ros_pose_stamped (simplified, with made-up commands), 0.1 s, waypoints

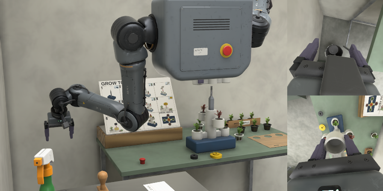R 449 -223 361, 0 0 -100, 100 1 0, 53. L 448 460 151, 43 0 -90, 0 -100 0, 94. Base. Camera -1192 606 624, 93 -31 -18, -32 -95 -2
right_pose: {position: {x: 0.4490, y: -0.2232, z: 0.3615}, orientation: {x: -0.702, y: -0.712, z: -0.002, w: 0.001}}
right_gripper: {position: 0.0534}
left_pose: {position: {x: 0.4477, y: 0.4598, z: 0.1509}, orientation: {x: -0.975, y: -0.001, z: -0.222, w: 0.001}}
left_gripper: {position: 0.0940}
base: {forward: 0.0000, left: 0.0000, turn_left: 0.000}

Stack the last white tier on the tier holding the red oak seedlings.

right_pose: {position: {x: 0.4492, y: -0.2234, z: 0.3216}, orientation: {x: -0.707, y: -0.707, z: 0.003, w: 0.000}}
right_gripper: {position: 0.0434}
left_pose: {position: {x: 0.4478, y: 0.4598, z: 0.1510}, orientation: {x: -0.975, y: -0.001, z: -0.222, w: 0.001}}
base: {forward: -0.0004, left: 0.0000, turn_left: 0.000}
